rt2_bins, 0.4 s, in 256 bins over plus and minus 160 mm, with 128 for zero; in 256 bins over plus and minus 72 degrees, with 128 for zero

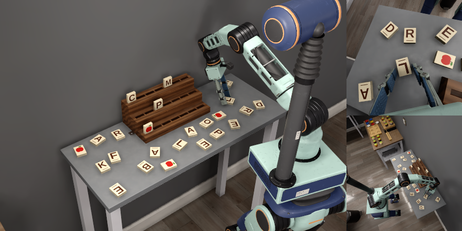R 573 27 25, -24 -27 -93, -76 64 1, 53. Base. Camera -923 831 1245, 74 -27 -62, -34 -94 0

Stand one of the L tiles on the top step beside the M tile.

0 128 128 128 128 128 128 200 128 128 128
